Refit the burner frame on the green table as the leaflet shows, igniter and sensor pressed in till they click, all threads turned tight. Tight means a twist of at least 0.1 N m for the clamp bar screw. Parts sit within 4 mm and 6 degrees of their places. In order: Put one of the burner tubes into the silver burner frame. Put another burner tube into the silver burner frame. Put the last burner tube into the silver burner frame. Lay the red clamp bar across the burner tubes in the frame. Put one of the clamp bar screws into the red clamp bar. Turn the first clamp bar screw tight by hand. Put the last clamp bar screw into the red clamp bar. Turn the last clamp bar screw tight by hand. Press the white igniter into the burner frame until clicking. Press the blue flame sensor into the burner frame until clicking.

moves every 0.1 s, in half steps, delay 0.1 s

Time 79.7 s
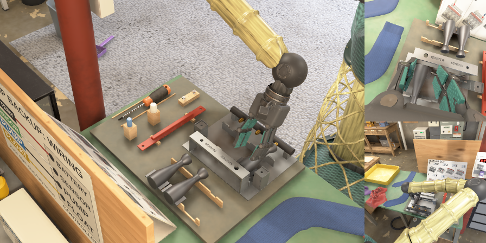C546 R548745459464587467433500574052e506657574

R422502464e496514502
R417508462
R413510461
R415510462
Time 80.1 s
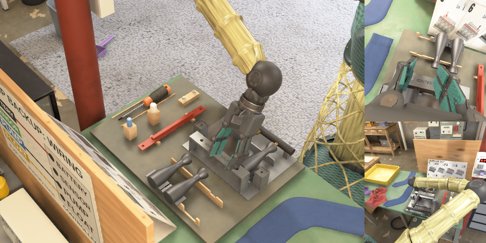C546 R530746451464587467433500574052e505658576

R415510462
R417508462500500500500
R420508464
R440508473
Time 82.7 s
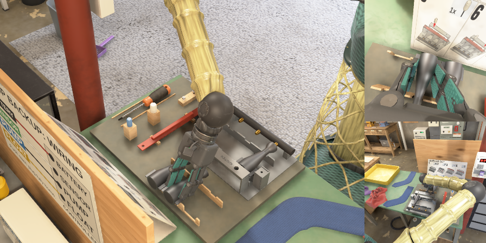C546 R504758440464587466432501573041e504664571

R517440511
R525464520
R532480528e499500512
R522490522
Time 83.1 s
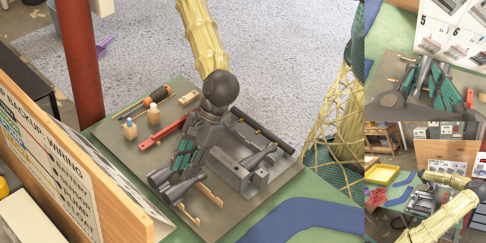C546 R507744442465587466432501573028e505659576

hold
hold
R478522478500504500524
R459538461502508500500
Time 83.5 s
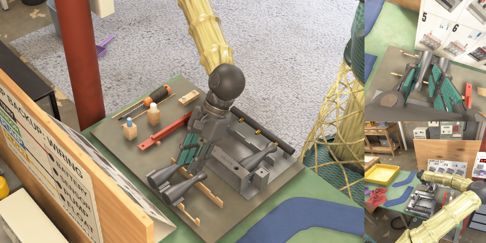C546 R510742445465587466432501573028e505659579

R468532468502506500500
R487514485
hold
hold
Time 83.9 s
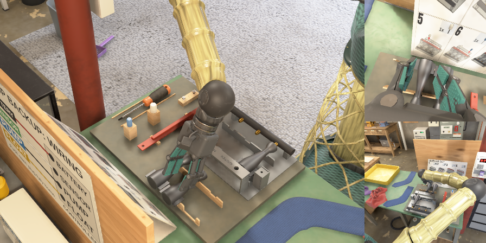C546 R503748438464588469435500576052e505660571

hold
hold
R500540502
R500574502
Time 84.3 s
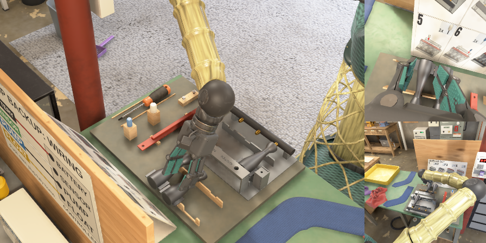C546 R503748438463588468435500576052e505660571

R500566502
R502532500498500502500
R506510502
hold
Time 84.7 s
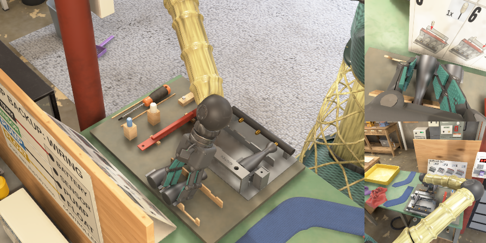C546 R502760438463587468435500576052e504665568

hold
R500500502500500500476
hold
hold
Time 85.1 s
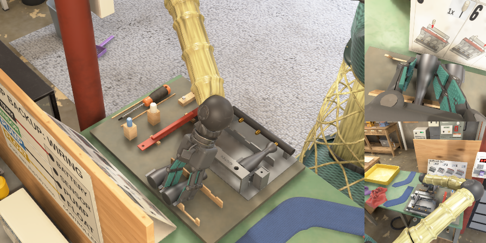C546 R503761438463587468435500576052e504665568

hold
hold
hold
R502458500
R504420502e503478508
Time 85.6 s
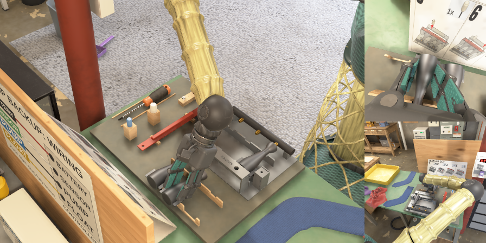C546 R502761438463587468435500576041e504665568

R509418509
R517440513
R526464522
R536478533
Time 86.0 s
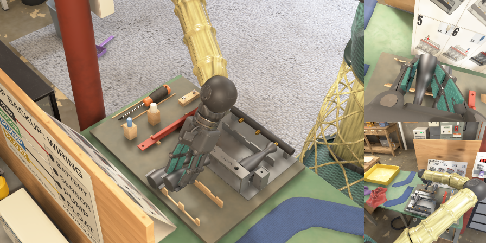C546 R504745440463587468435500576041e505659573

R553490548500498500500
R568498561
R573502568
R573502566
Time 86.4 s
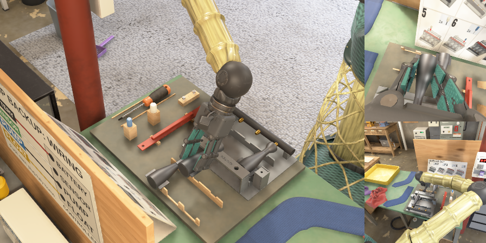C546 R515742450463587467434501575041e505659581

R575502566502498500500e498512524
R575502566
R573504566
R566504559
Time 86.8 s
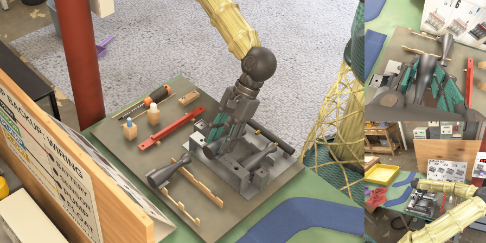C546 R531742464463587467434500575041e505661590

R543502537
R519500515
R506502504
hold
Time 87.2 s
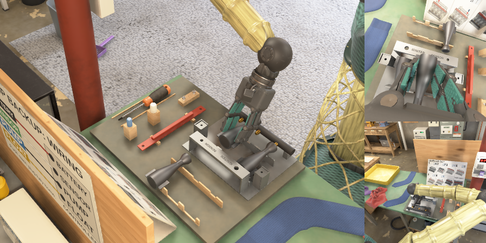C546 R541743473463587467434500575041e505661594

R502500502
hold
R502506502
R504542502500498500500
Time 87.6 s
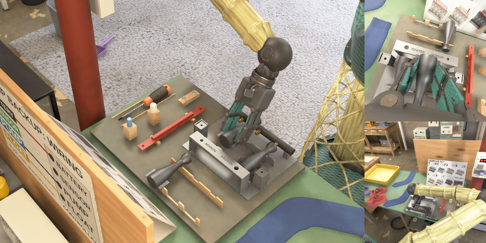C546 R541743473463587467434500575041e505661594

R506576502
R508564505
R508534507
R508522507
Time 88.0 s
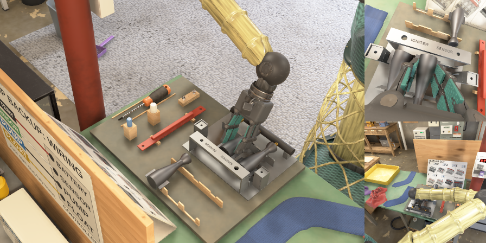C546 R541755473463587467433500574041e504665590

R504522502
R504516500
hold
R502500502
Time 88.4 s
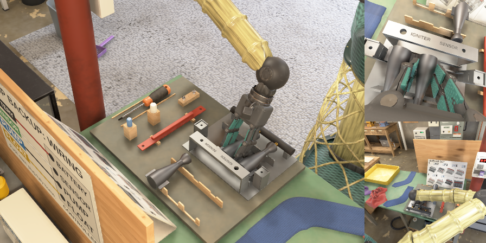C546 R542759473463587467433500574041e504666589

hold
R502500502500500500510
R502500502500500500503
R502494502
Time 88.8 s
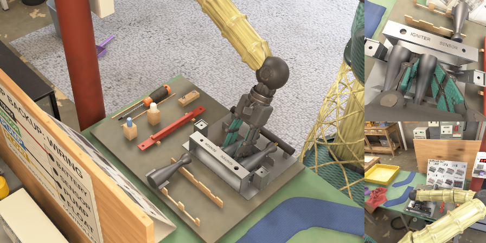C546 R542759473463587467433500574045e504666589

R502462500
R498434498e503482512
R490438495
R479458492500500500508
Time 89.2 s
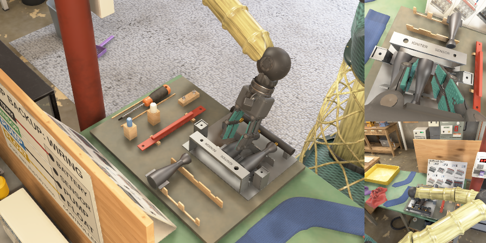C546 R541749473464587467433500574044e504664592

R459476481
R444488474
R430498469
R420504464
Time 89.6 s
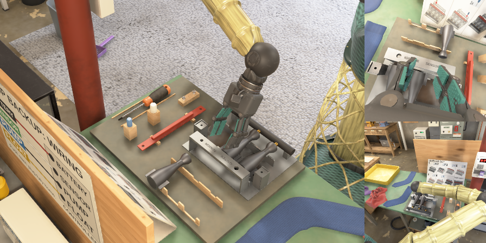C546 R531745468464587467433500574052e505662595

R415510462
R415510462500500500500
R415510462
R417510462e497506464
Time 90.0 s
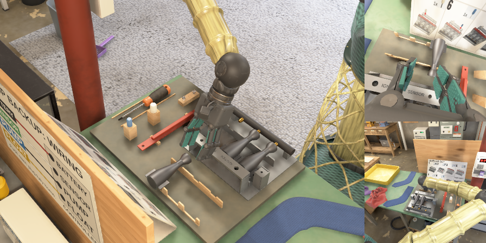C546 R512746460464588467433500574052e505662593

R418510464e497508462
R426508466500502502500e497504460
R453504478
R482502493
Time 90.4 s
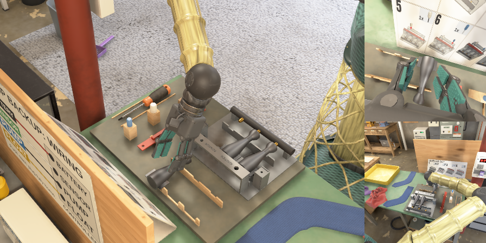C546 R494748452464588468433500575052e504663587

R498500500
hold
hold
R500540502500498500500
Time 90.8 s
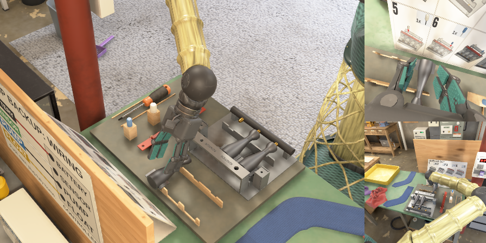C546 R493748451464587468434500575052e504663586

R498572506
R498564506
R502532502498498500500
R506512502
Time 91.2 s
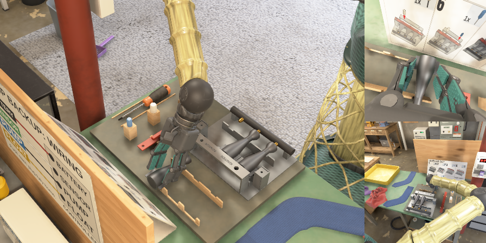C546 R492760452464588468433500574052e504666584

hold
hold
R500500502500500500476
hold
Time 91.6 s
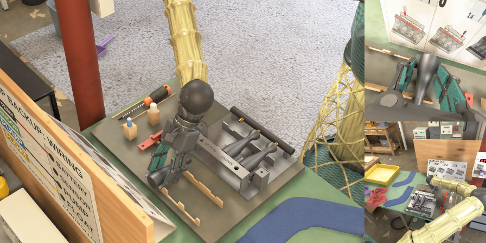C546 R492761452465587467432500574052e503667584

hold
hold
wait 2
R502460500
R504422500
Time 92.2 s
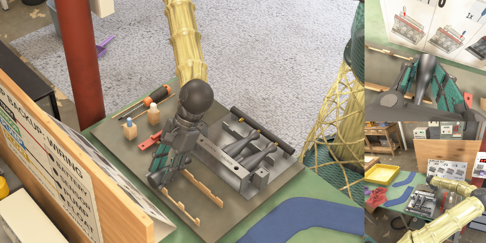C546 R492761452465587467432500574041e503667585

R510418507
R515438513
R524460522
R536478531e501504518
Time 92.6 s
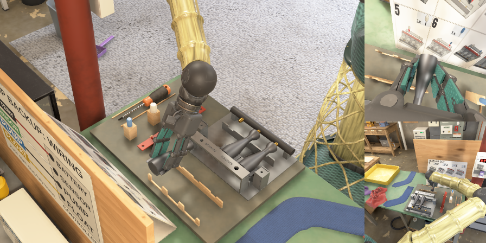C546 R494745453465587467432501574041e505662589

R551490546
R564498559
R571500564
R573502566
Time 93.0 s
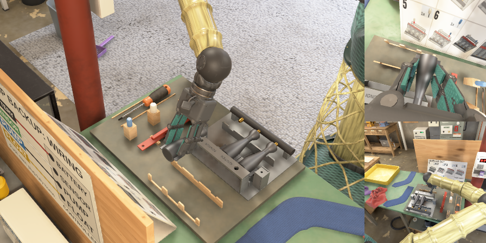C546 R504742463464587466432501574041e505664599

R573502566
R573502566
R571502564
R564504557
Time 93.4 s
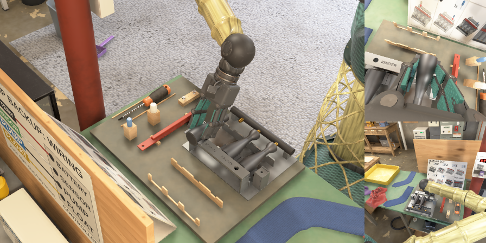C546 R520743477464587466432501574041e507667610

R541502537
R519502515
R506502504
hold
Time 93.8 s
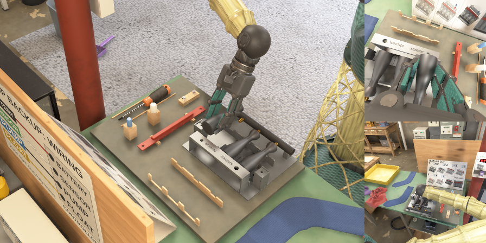C546 R530743485464587467432501574041e508670616

hold
R504542502500498500500
R506578500e490518467
R506566502
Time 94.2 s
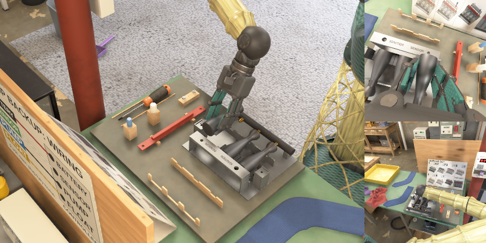C546 R530747485465588467432500573041e508670615

R508536507
R508522507
R506520502
R504516502
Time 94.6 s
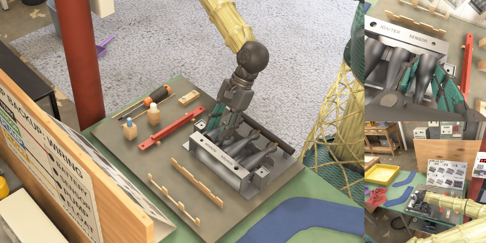C546 R531757486465587466432500573041e507673613

hold
hold
hold
R502500502500500500510
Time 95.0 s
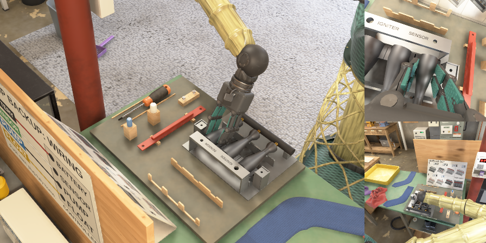C546 R531759486465587466432501573041e506674612

R502500502500500500503
R502480502
R500444502
R496430502
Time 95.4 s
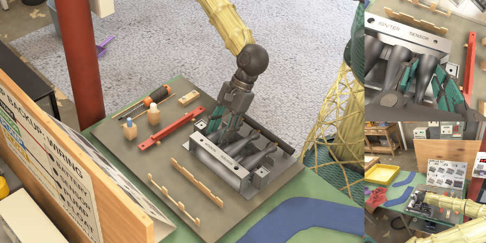C546 R531758486465588467432500573044e507673613

R488446505
R471466510500500500492
R453476515
R436486521500502502500
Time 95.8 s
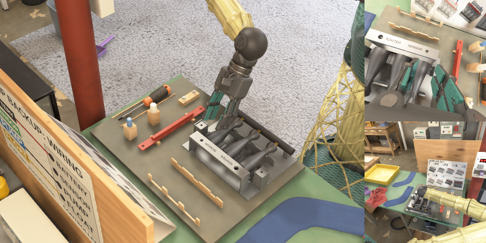C546 R527745487465588466432501573036e509672619

R424496526
R416500530
R413502532500502500500
R424508528
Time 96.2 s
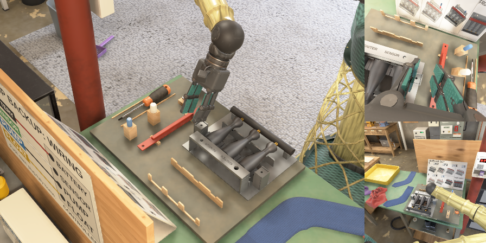C546 R510743492465587467432500573036e512679631

R440516522
R461524513
R481536509500502502500
R496536504
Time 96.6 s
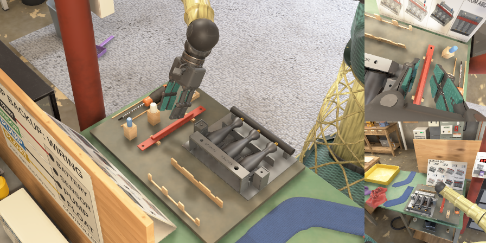C546 R496747497465588467433501574036e515683637

R500522502
hold
hold
R504500500
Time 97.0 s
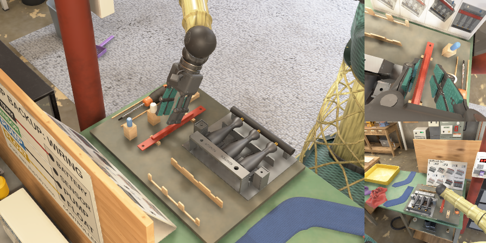C546 R495752497464587467433500574036e515684637

hold
hold
R502526504500500500484
R502550504500498500500
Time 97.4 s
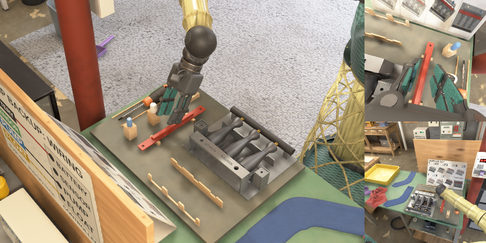C546 R495752497464587467433500574036e514683637

R502546504
R504528502
R504512502
hold
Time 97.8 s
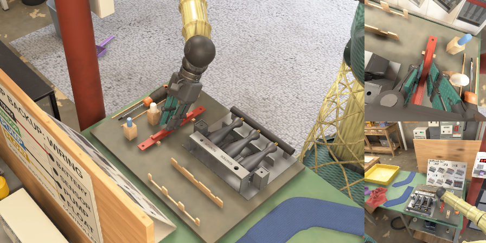C546 R495761498464587467433500574020e514684635

R502502502500500500480
hold
hold
hold
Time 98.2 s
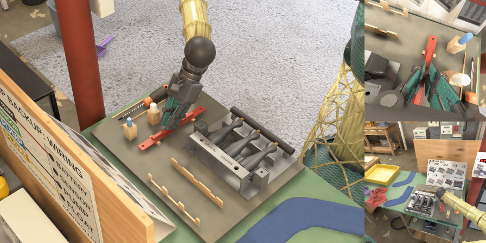C546 R495761498464587467433500574012e514684636

hold
hold
R502454500
R502412500
R508408497500494500500
